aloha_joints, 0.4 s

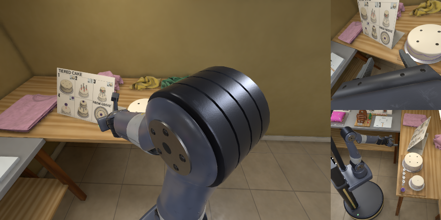R joints 0 5 119 -87 4 -87, 508 -15 241, 82 -7 -56, -12 -99 -4, 75. Torso joints 519. Base. Camera 5 100 692, 57 -48 -66, -64 -77 0
[-0.003, 0.089, 2.078, -1.527, 0.076, -1.512, 0.68, 0.519, 0.000, 0.000, 0.000]

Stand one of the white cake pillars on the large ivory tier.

[0.333, 0.154, 2.028, -1.688, -0.175, -1.542, 0.61, 0.519, 0.000, 0.000, 0.000]
